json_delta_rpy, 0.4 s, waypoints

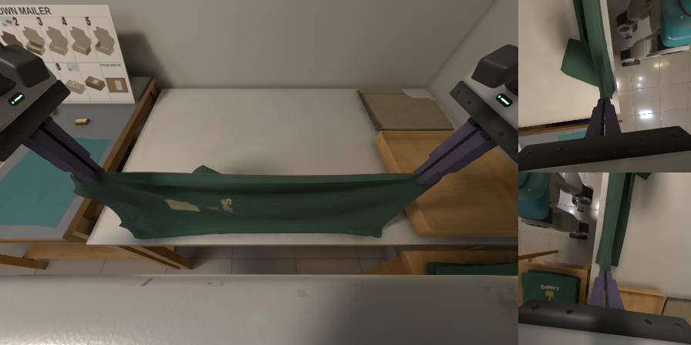R 327 -299 1026, -1 0 -100, 100 0 -1, 4. L 327 299 1027, -1 0 -100, -100 0 1, 4. Base. Head 0 56. Camera 141 0 1309, 56 0 -83, 0 -100 0

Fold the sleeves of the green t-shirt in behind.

{"right": {"position": {"x": 0.0, "y": -0.2, "z": 0.2}, "grip": 0.04}, "left": {"position": {"x": 0.0, "y": 0.1, "z": 0.2}, "grip": 0.00}, "base": {"forward": -0.1, "left": 0.0, "turn_left": 0.0}, "head": {"pan": 0.1, "tilt": -0.1}}
